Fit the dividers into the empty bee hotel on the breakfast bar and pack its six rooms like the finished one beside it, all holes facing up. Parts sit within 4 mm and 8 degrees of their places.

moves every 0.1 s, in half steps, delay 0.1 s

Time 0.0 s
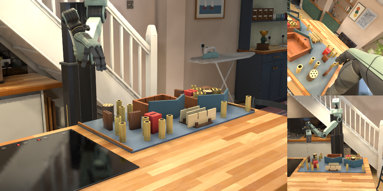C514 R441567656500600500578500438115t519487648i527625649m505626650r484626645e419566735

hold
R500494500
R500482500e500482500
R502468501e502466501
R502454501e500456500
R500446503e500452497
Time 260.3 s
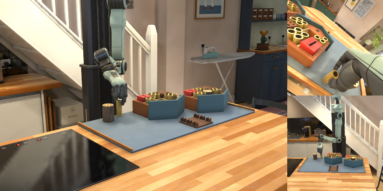C514 R470618680500600500564500423019t519530649i520582650m508553589r487548579e462589780

Rt500504500i501494500
Rt500504500i501494500
Rt500501500i500498500
Rt500505499i500496499m500500497r500500498
Rm500499496r500500496
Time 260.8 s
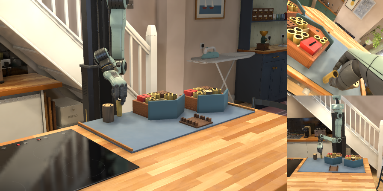C514 R470618680500600500564500423013t519533649i520577651m508553589r487548579e462589780

R500498500t501507498i501493498
R500490500m500500496r500500496
R500478500t501506499m500500496r500500497
R502458501500506500500m500500496r500501497
R504438500500514500500
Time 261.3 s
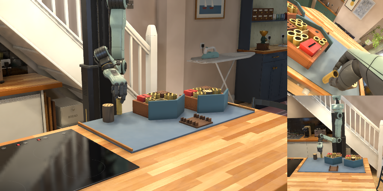C514 R470611680500600500561500421012t520534649i521576650m508552582r487549573e462589778

R517420499500522500500
R531412500500530500500m500501499r500501499
R549422500500534500500
R568440500500534500500
R578460499501532498500
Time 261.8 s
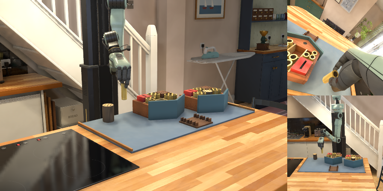C514 R481592680500600499538500408012t520534649i521576650m509553580r487550572e463588773

R581478498501532498500
R583490499500532500500
R583496499500530500500
R585500499501530498500
R590500499501530498500
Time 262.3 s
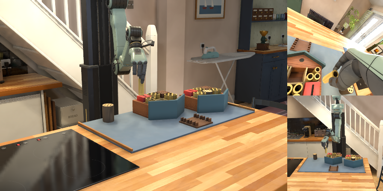C514 R507589679500600500506500400012t520534649i521576650m509553580r487550572e470587769

R583500499498526499500
R564502499498520499500
R539504501500512500500
R521508501501506498500
R507512500501504498500
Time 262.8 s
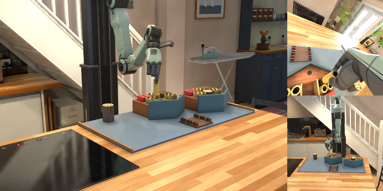C514 R520590679500600500491500400012t520534649i521576650m509553580r487550572e478586765

R503508499
hold
hold
hold
R499502502
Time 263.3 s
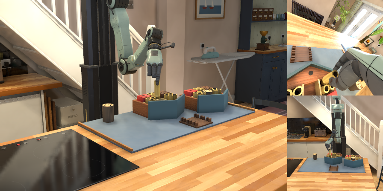C514 R520591679500600500491500400012t520534649i521576650m509553580r487550572e478586765

R498508499502500501500
R499516497
R501522498502500501500
R500528500
R497530501
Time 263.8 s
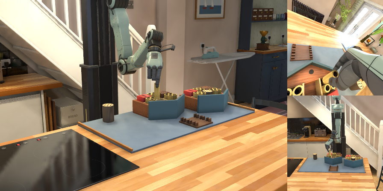C514 R520597679499600502491502400012t520534649i521576650m509553580r487550572e477586767

R494528501
R496526502
R500524500
R500520500
R500514500
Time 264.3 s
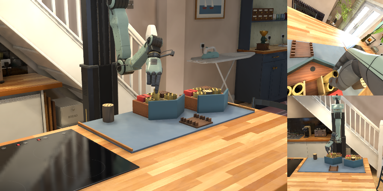C514 R519603679499600501491501400012t520534649i521576650m509553580r487550572e474587770

R500508500
R500504500
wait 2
R500500500
hold
R500502500
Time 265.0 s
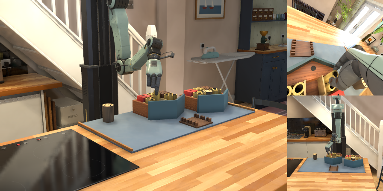C514 R519604679500600501491501400012t520534649i521576650m509553580r487550572e474587771

R500510500
R502522501
R502534501
R500538500
R500534500
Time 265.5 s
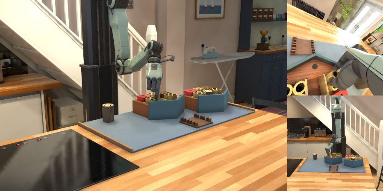C514 R519611679499600502491502400012t520534649i521576650m509553580r487550572e472588773

R500524500
R500514500
R500506500
hold
hold
Rt501503499i500498499
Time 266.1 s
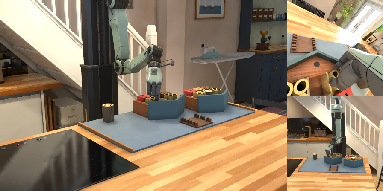C514 R519615679500600501491501400012t520534649i521576650m509553580r487550572e471588774

Rt500499500i500499500
Ri500501500
hold
Rt500499500i500501500
Ri500501500
Rt500497500i499503500
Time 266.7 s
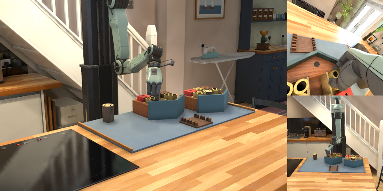C514 R519615679500600501491501400015t520531649i521579650m509553581r487550572e471588774

hold
Rt500499500m500500502r500499502
Rt500501500i500501500r500499505
R500494500m499501504r500499506
R500484500m499501504r500499505
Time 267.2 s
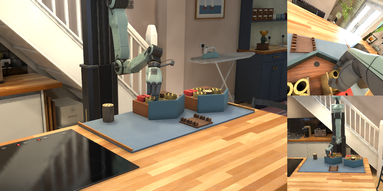C514 R519614679500600501491501400018t520531649i520582650m508554584r487549577e471588774

R498472499m500500503
R494458499499502502500m500500503r500500502
R482460496t500497500i500502500r500500501
R466474491500504500500t500494500i499506500m500500502
R445488483500506500500t500491500i499509500m500500502
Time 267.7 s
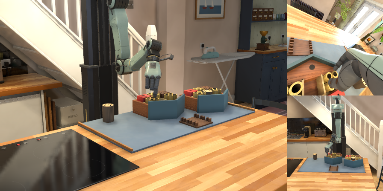C514 R515606678499600501489501401022t519528649i520584650m508554587r487548579e472588772

R426496478500508500500t500490500i499511500
R412498474500510500500t500489500i500511500m500499501
R407500471500510500500t500489500i500511500m500499501
R403500471499512502500t500492500
R403500471499512502500
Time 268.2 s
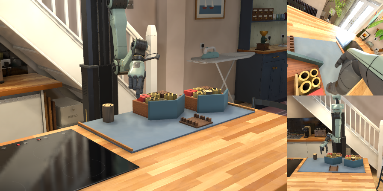C514 R491605671500600501480501402045t519512649i519601650m508553589r487548579e468588772

R403500471499512502500
R403500471497512501500
R407500471497510501500
R409500472499510502500
R420500477499508502500
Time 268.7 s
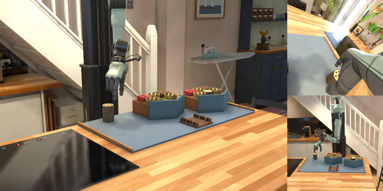C514 R462605662500600500469500405047t519511649i519602650m508553589r487548579e464588769

R441502482499506502500
R461506488499504502500
R481512493499504502500
R494514499
R499510502
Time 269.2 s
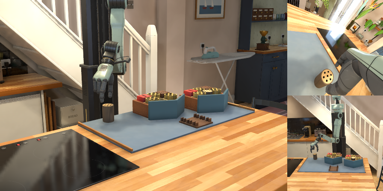C514 R455608660500600500466500406047t519511649i519602650m508553589r487548579e462587767

R500504500500500500500
hold
hold
hold
R502506501t500504500i500499500
R503516499i500497500
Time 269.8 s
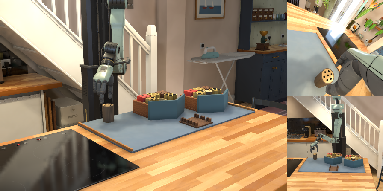C514 R455609660500600500466500406046t519512649i519602650m508553589r487548579e462587768

R506524499
R507528497500498500500t500501500i500501500
R507528497t500505500i500497500m500500499r500500499
R506526499t500500499i500500499m500500501r500500501
R504522500t500501500i500499500m499500500r500500501
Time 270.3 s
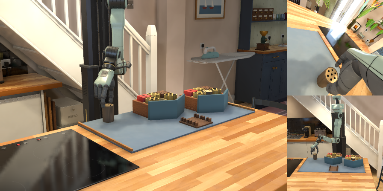C514 R456615659500600500467500406040t519517649i519599650m508553589r487548579e463588770

R504516500t500498500i500499500m500500501
R503508499i500499500
Rt500499500
hold
Rt500502500i500498500
R500500500t500505500i500495500
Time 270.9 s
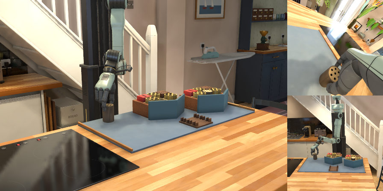C514 R457618659500600500467500406040t519515649i519597650m508553590r487548580e463588770

hold
Rt500504500i500495500
Rt500499500i500495500
Rt500502500i500497500m500500499r500500499
Rt501506499i501494499m500499496r500500496
Rt501508499i501496499
R500498500t501508499i501494499m500500496r500500496
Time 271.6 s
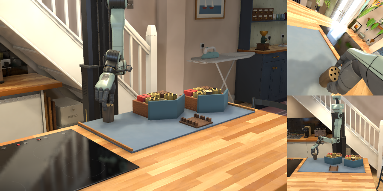C514 R457618659500600500467500406034t520519649i520592650m508552587r487548578e463588771

R500490500t500507499m500500496r500500497
R500476500m500500496r500500497
R502454501m500500496r500500497
R505434503500498500500m500500496r500501497
R515418507500494500500
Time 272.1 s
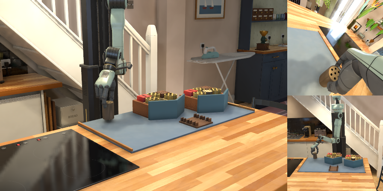C514 R457611659500600500467500406033t520520648i520592650m508552581r487549573e463587768

R529412513500492500500m500501498r500501498
R550422521502492501500
R568438530503492499500m500501499r500501498
R583460537501492498500
R591478542500492500500
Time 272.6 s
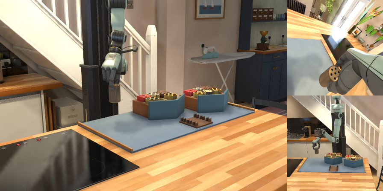C514 R472590666500600499475499403034t520520648i520592650m508553578r487550569e466586763

R593492543502492501500
R593498543503492499500
R594500542501492498500
R594500542501490498500
R594500542501490498500
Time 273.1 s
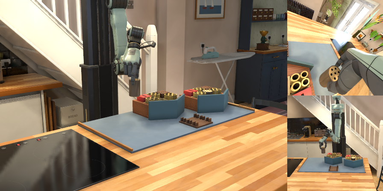C514 R496589676499600499481499402034t520520648i520592650m508553578r487551569e471587768

R591500542501492498500
R590500541501492498500
R585500538503492499500
R568502530
R552502523501496498500
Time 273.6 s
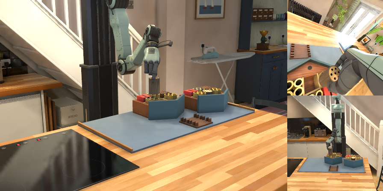C514 R522589688499600500488500401034t520520648i520592650m508553578r487551569e477587769

R531506514
R512510507
R503510502
R502506501
hold
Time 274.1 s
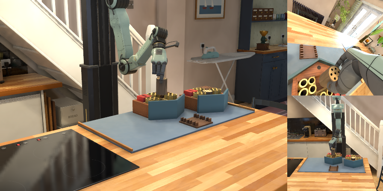C514 R526591690500600500489500401034t520520648i520592650m508553578r487551569e478587770

hold
hold
R499506502
R499516502500498500500
R499524502
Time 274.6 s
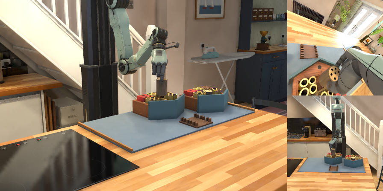C514 R526593690500600500490500400034t520520648i520592650m508553578r487551569e477587771

R500528500
R500526500
R499524502
R500522500
R500522500
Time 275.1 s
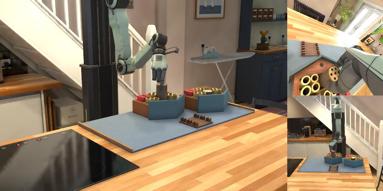C514 R526601691500600500491500400034t520520648i520592650m508553578r487551569e474588774

R500518500
R500514500
R500508500
hold
R500500500
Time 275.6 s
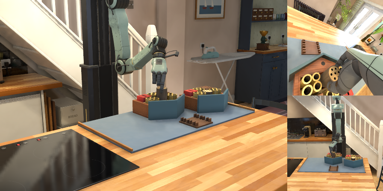C514 R526604690500600500490500400034t520520648i520592650m508553578r487551569e473588775

hold
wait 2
R499510502
R499524502
R500534500
R500538500
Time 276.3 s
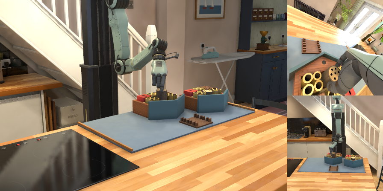C514 R526609691500600500490500400034t520520648i520592650m508553578r487551569e471588777

R500534500
R500524500
R500514500
R500506500
hold
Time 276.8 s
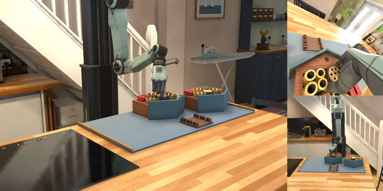C514 R526615690500600500490500400034t520520648i520592650m508553578r487551569e469589779

hold
R499500502t500503500i500497500
Rt501500500i500499500
Rt500499500i500501500
hold
Rt500499500i500501500
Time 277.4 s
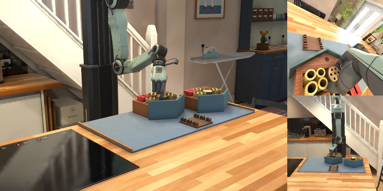C514 R526615691500600500490500400036t520518648i520594650m508553578r487551569e469589779

Rt500499500i500501500
R500494500t500498500i500501500
R500484500
R500472500499496502500
R500460500499490502500m500499504r500499504
R497456498499482502500i500501500m500500507r500499506
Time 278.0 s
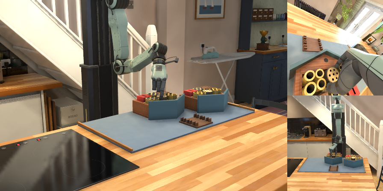C514 R526610691499600500493499400038t520516649i520595650m508553578r487550569e470588778

R493456496498474503500m500499508r500498507
R490460494497472505500t500497500i500504500m500500506r500499506
R485464491497472505500t500495500i500505500m500500504r500499504
R481470488498470503500r500500503
R478476486498470503500m500500502
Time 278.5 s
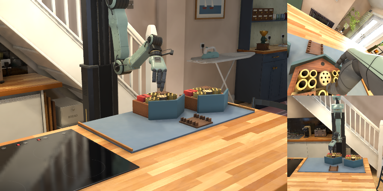C514 R523599689496600497518497402043t520513649i520599650m508552588r487548578e470588776

R474482484497472505500i500501500
R471488482497472505500t499500500
R471492482498470503500
R470496484498470503500
R468498483497470505500
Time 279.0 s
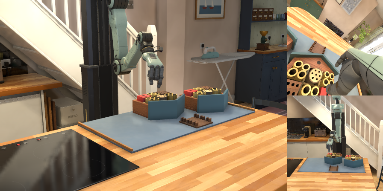C514 R516595684494600493545496411046t519512649i520600650m508552590r487548580e468588775

R466500479497468505500
R464500478497466505500
R463500480497466505500
R463500480497466505500
R464500478497466505500
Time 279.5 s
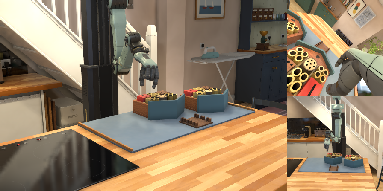C514 R506595678492599487571497430045t519512649i520600650m508552590r487548580e467588771

R463500477497466505500
R460500478499466506500
R460500478497468505500
R464500478498472503500
R473500483500480504500
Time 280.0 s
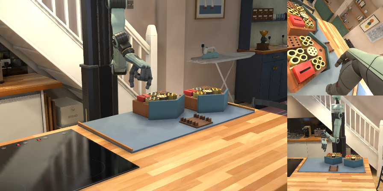C514 R495595672493598481590498456045t519512649i520600650m508552590r487548580e464586761

R483500490500488504500
R491500495499494502500
R497500498500498500500
hold
hold
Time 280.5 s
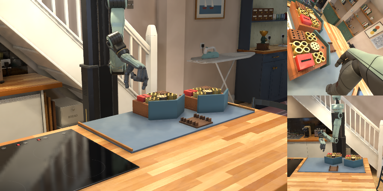C514 R492595670493598480593500464045t519512649i520600650m508552590r487548580e464585759

R500500500
hold
hold
hold
hold
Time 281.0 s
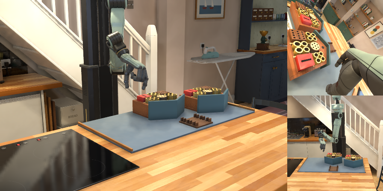C514 R492595670493598481593500464045t519512649i520600650m508552590r487548580e464585759

hold
hold
hold
hold
hold
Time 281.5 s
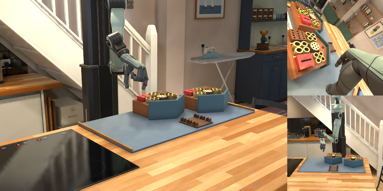C514 R492595670493598481593500464045t519512649i520600650m508552590r487548580e464585759

done
